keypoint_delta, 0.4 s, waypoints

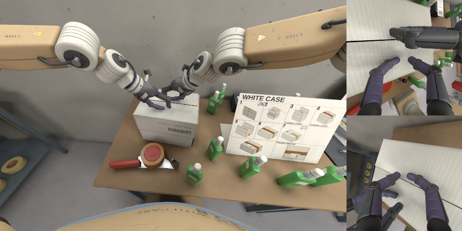R -18 336 410, -49 77 40, 87 48 13, 14, tips 0 -17 146, 0 13 145. L -34 335 348, 55 81 20, 83 -50 -26, 17, tips 0 17 146, 0 -17 148. Base. Head 4 48. Camera 564, 0 75 67, 100 0 0

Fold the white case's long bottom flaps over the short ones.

R511426520495497500508505501t500501500i500508503 L487431478511493497487507504t500501500i500486502 B500501500
